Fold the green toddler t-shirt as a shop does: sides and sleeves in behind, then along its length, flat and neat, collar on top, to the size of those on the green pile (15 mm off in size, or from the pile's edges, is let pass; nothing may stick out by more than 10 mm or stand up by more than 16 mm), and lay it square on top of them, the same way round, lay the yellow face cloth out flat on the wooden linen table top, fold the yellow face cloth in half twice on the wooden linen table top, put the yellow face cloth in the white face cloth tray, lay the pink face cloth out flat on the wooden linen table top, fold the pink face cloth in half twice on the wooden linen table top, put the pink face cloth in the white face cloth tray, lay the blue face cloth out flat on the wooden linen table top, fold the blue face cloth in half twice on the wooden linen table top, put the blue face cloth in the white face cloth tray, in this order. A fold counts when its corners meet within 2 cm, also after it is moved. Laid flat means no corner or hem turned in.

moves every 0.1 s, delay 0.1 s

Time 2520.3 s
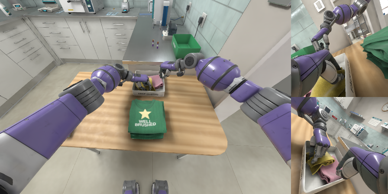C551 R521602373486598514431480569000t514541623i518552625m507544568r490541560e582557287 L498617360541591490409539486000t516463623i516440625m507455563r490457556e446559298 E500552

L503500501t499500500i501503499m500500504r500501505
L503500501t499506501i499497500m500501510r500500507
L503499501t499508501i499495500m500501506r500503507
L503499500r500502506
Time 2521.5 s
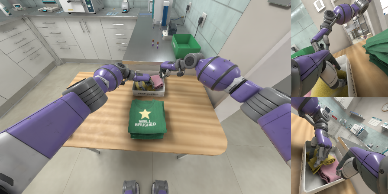C551 R521602373486598514431480569000t514541623i518552625m507544568r490541560e582557287 L501616361541591490409539486023t515481623i515429625m506456574r490460566e448558298 E500552

Lt500507501
L502501500
hold
Lt500501500i500501500
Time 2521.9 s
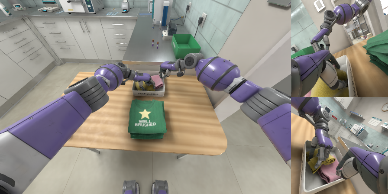C551 R522602373486598514431480569000t514541623i518552625m507544568r490541560e582557287 L502616361541591490409539486030t515485624i515425625m506456574r490460566e451556299 E500552

Lt500493500i500505500m500500499r500500499
Lt501487499i501510499m500500497r500500497
Lt500485498i501512498
Lt500490498m500500497r500500497
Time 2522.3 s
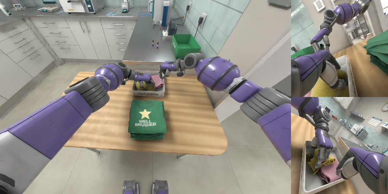C551 R521602373486598514431480569000t514541623i518552625m507544568r490541560e582557287 L502616361541591490409539486022t516479624i516430625m506457573r490460565e451556299 E500552

Lt500496500i500503500m500500497r500500497
Lt500500501i500500501m500500497r500500497
Lt499502501i499499501m500500497
Lt500501500m500500499r500499499
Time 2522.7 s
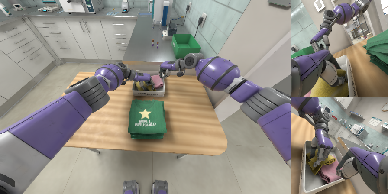C551 R521602373486598514431480569000t514541623i518552625m507544568r490541560e582557287 L502616361541591490409539486012t515472624i516435625m506456567r490460561e451556299 E500552

Lm500500501r500499500
Lm500500502r500499502
Lm500500503
Lm500500503r500500502
Lt500501501r500501502
Lm500500502
hold
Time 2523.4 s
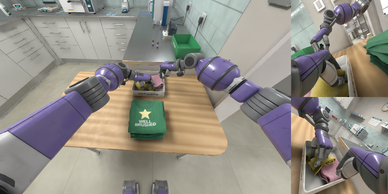C551 R522602373486598514431480569000t514541623i518552625m507544568r490541560e582557287 L502616361541591490409539486013t515473624i515435625m506457571r490459563e451556299 E500552

Lr500500501
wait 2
Lt500504500i500496500m500500501r500500501
L501500500t500512501i500487501m500500502
L502500500t500516500i500483500r500500501e509497501
L503500500t500515500i500486500r500500501e512496501
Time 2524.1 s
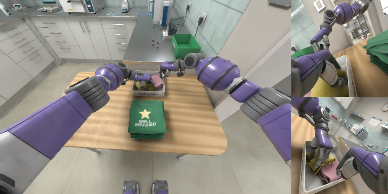C551 R522602373486598514431480569000t514541623i518552625m507544568r490541560e582557287 L502616361541591490409539486027t515481625i515423626m506457574r490460565e452556299 E500552

L503500500t500513499
L503500500t500511499
L502500500e497502500
L502500499t499507500e494504500
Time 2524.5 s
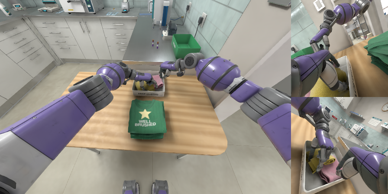C551 R521602373486598514431480569000t514541623i518552625m507544568r490541560e582557287 L503615361541591490409539486039t515490624i515416625m506457574r490460566e454555299 E500552

L502500499e493503500
L502499500e495503500
L502500500e494503500
Lt500502500e493504500
